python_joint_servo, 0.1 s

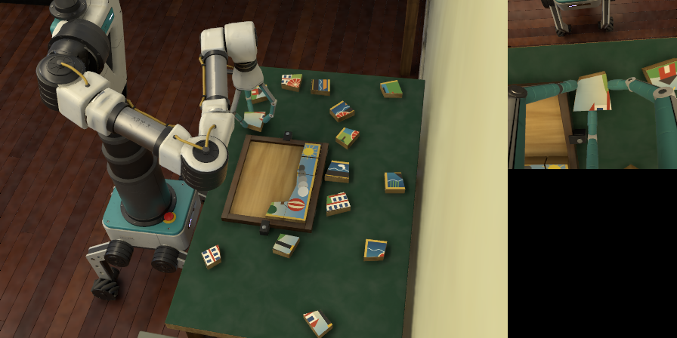R joints 79 23 -86 128 78 -97 49, 414 39 40, 0 0 -100, 58 82 0, 51, tips 0 -32 199, 28 16 199, -27 16 199. Torso joints 299. Base. Camera 777 -1129 1354, -20 59 -78, 98 19 -10
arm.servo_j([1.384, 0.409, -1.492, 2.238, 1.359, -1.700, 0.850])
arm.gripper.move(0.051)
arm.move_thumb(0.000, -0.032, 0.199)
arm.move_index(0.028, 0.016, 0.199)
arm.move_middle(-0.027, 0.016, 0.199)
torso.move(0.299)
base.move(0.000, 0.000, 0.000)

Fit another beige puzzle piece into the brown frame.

arm.servo_j([1.421, 0.455, -1.456, 2.253, 1.418, -1.711, 0.690])
arm.gripper.move(0.036)
arm.move_thumb(0.000, -0.027, 0.198)
arm.move_index(0.022, 0.013, 0.198)
arm.move_middle(-0.020, 0.011, 0.198)
